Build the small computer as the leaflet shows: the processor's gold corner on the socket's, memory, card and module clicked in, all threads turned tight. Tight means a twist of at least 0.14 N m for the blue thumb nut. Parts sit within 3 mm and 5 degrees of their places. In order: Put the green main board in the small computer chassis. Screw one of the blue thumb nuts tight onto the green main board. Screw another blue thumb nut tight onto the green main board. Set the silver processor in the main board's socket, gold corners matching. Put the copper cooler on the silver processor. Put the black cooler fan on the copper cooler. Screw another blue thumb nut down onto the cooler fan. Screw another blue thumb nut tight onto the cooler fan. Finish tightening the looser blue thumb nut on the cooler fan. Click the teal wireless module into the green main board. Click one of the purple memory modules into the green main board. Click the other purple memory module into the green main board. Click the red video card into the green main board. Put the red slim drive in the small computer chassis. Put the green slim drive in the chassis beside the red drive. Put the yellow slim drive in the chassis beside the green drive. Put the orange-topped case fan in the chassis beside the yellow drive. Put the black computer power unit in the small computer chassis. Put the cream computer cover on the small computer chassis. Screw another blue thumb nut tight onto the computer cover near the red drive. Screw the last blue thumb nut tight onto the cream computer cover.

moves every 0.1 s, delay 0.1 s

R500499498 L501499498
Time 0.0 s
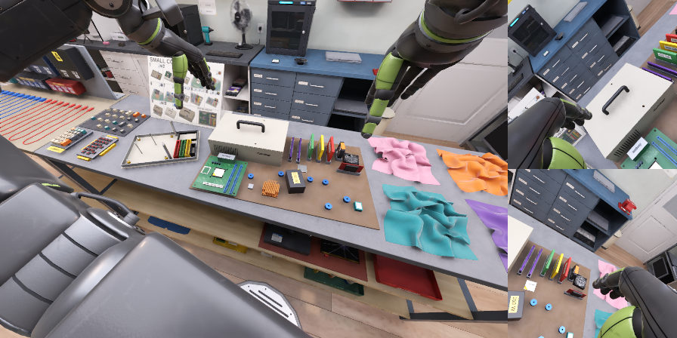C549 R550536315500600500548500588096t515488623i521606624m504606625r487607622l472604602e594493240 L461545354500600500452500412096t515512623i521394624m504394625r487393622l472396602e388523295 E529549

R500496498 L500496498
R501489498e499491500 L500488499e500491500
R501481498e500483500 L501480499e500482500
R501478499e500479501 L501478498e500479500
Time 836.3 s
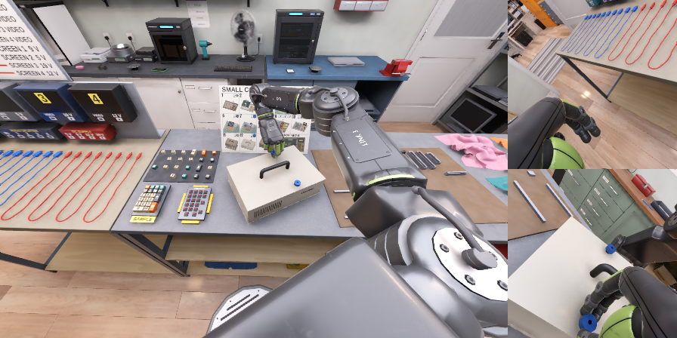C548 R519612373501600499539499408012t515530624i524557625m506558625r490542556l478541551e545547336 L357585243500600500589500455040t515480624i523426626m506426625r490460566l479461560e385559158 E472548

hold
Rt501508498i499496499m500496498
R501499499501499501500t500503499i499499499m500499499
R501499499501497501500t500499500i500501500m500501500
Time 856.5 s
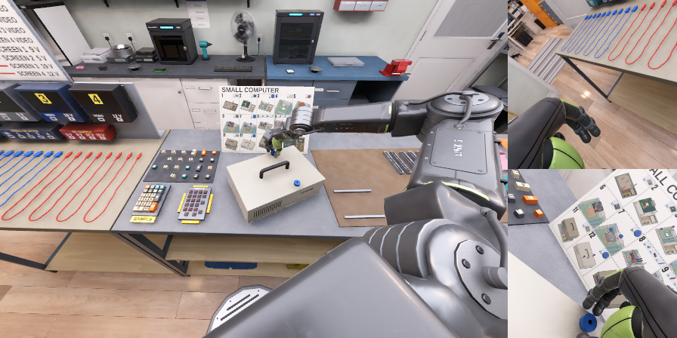C548 R518612374501600500442501581027t515526624i524568625m506568625r490540566l479539559e595542318 L357585244500600500589500455040t515480624i523426626m506426625r490460566l479461560e385559159 E472548

R501499501500486501500
hold
hold
Rt500503500i500497500m500497500
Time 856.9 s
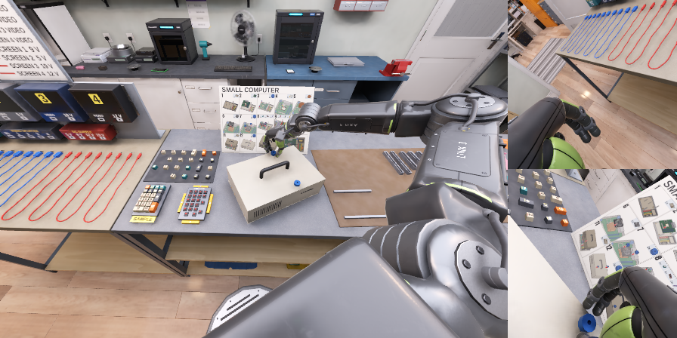C548 R518612374500600500432500573027t515526624i524568625m506568625r490540566l479539559e596542318 L357585243500600500589500455040t515480624i523426626m506426625r490460566l479461560e385559159 E472548

R501499499500501500500t500504500i500495500m500495500
hold
R501499500500502500500t500501500i500495500m500495500
Rt500499500i500495500m500495500
R500499499500501500500i500495500m500495500
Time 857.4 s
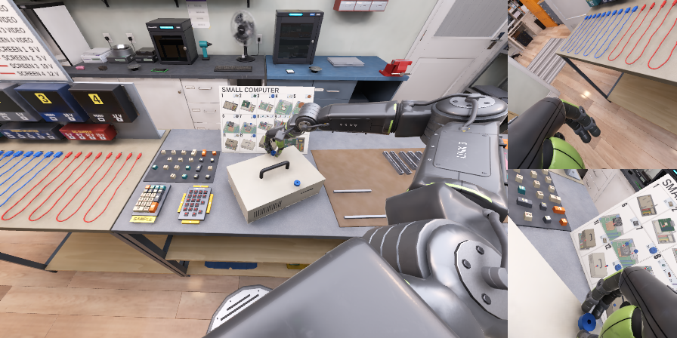C548 R518612374500600500434500575018t515528624i524562625m506562625r490540566l479539559e596542318 L357585244500600500589500455040t515480624i523426626m506426625r490460566l479461560e385559159 E472548

R500499499500501500500t500499500i500495500m500495500
R501499499500503500500i499494500m501500500
R501499499500513500500t500505499i499498499m500498499
R502499499500525500500t501512497i498496497m500496497r500501498l500501498
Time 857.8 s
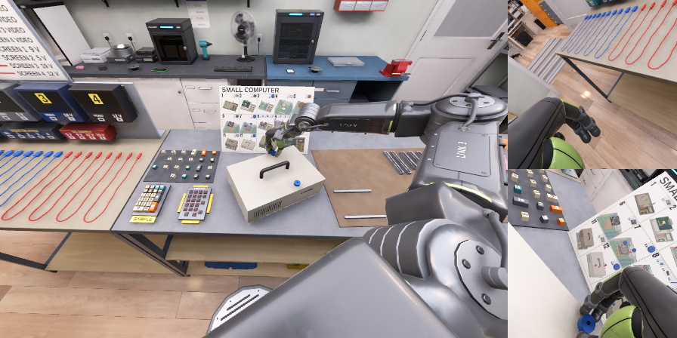C548 R518612374500600499438501578016t515527624i524558626m506559626r490540566l479539559e596542318 L357585243500600500589500455040t515480624i523426626m506426625r490460566l479461560e385559158 E472548

R502500498500537500500t502518495i498493496m499492496r500500497l501500497
R501499499500545500500t502514496r500500497l501500497
R501499500500548500500t501511497m500493497r500500497l501500497
R502499500500549500500t501512497i498491497r500500497
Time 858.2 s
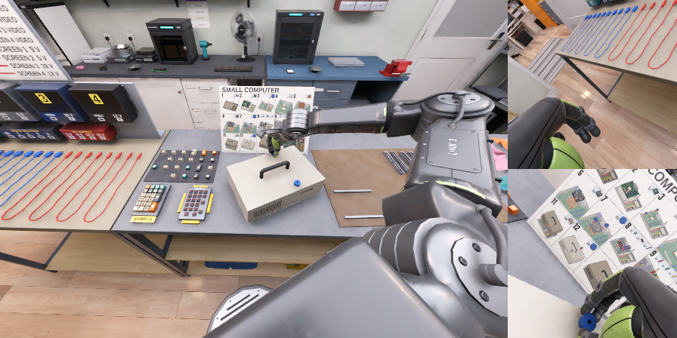C548 R519612374500600499491501600013t515531624i524558625m506558625r490540562l479539556e588542324 L357585243500600500589500455040t515480624i523426626m506426625r490460566l479461560e385559159 E472548

R502499500500549500500t502514496m500492497r500500497l500500498
R502499499500549499500r500501497l500500498
R502499498500549499500t502515495m500493497l500501498e458498517
R502499498500549500500r500501498l500501498
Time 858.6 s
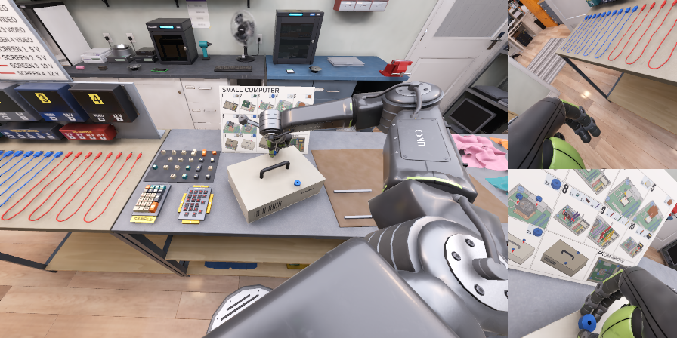C548 R519612374500600500561500579013t515530624i523558625m506558625r490540559l479539553e571541332 L357585243500600500589500455040t515480624i523426626m506426625r490460566l479461560e385559159 E472548

R502498499500548500500t501512497i499493498m500494498r500501498
R502499498499548500500t502514496i499492497m499493497l500501499e467504508
R501499498500548500500t502515495r500501499l500501499e464494506
R501499498500548500500r499501499
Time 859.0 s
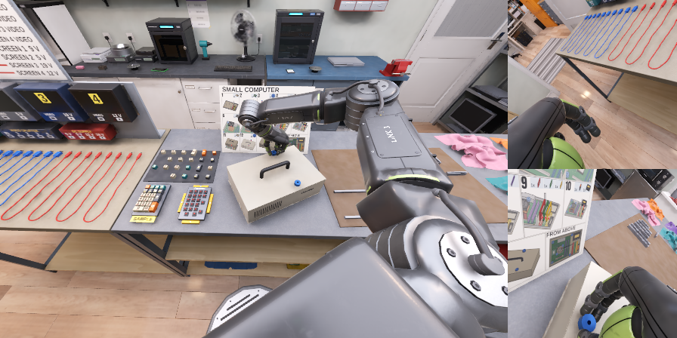C548 R519612374500600499599500517012t515530624i524557625m506558625r490542557l478541552e556541335 L357585243500600500589500455040t515480624i523426626m506426625r490460566l479461560e385559158 E472548

R501498498500548500500r499501499l500501499e473501503
R501498499500547500500
R501498499500548500500
R501498498500547501500
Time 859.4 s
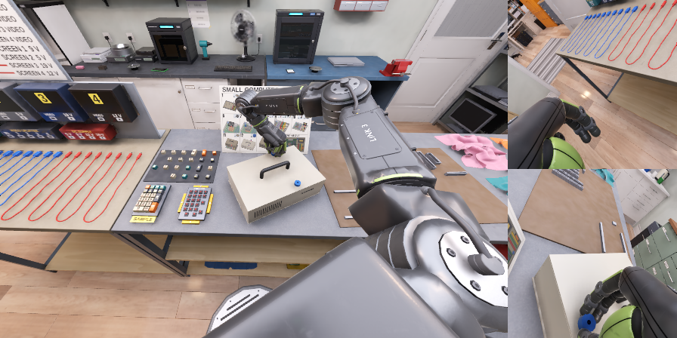C548 R519612373501600499584499445012t515530623i524558625m506558625r490542556l478542551e547544336 L357585243500600500589500455040t515480624i523426626m506426625r490460566l479461560e385559158 E472548

R501498498500541501500
R501498499500534500500
R500498499500520500500t502512497i498494498m500495497r500501500
Rt503510498i498495499m500495498
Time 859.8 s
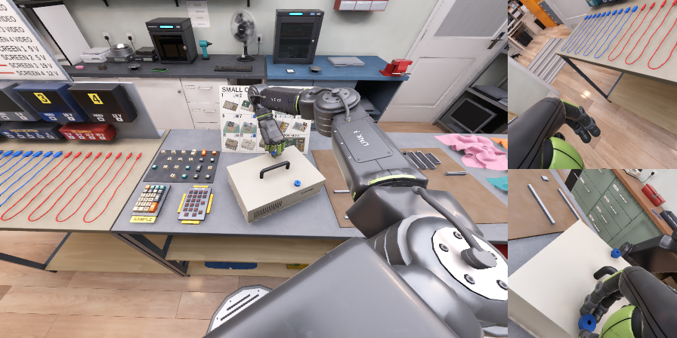C548 R519612373501600499541499409012t513530623i524557625m506558625r490542556l478542551e546548336 L357585243500600500589500455040t515480624i523426626m506426625r490460566l479461560e385559158 E472548

Rm500495497
Rt504513497i498493498m500494497
Rt503510498i499494498m500495498
Rt501503499i500498499m500498499
